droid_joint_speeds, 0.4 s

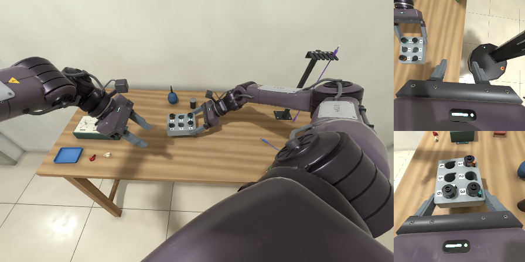R joints 26 74 -51 74 -30 38 -139, 526 -408 844, 51 64 -58, 78 -62 -1, 100. L joints 113 -4 -126 71 -22 60 -116, 456 -166 1032, -42 -42 -80, -73 69 2, 56. Torso joints 746. Camera 112 -56 1452, 47 -43 -77, -68 -74 0

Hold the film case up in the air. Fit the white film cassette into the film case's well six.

[0.07, -0.21, -0.11, -0.34, 0.00, 0.06, -0.14, 0.19, 0.00, 0.00, 0.00, 0.00, 0.00, 0.00, 0.00, 0.49, 0.000]
